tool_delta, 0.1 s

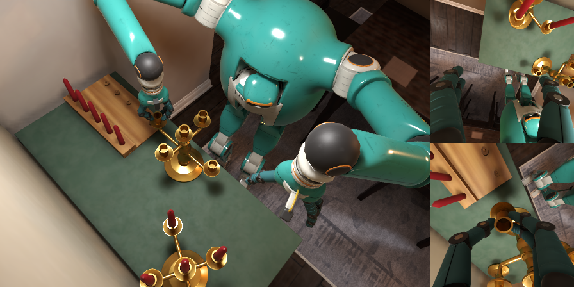R -116 815 530, 0 100 0, 94 -1 34, 20, tips 0 -19 146, 12 18 147, -12 19 147. L 195 573 182, 0 100 0, -85 0 52, 126, tips 0 75 145, 12 -74 147, -12 -74 147. Base. Camera 1014, 9 88 47, 100 -10 0

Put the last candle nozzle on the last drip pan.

R501501500500500552485t500513495i500491497m500490497 L500500499 B500500500
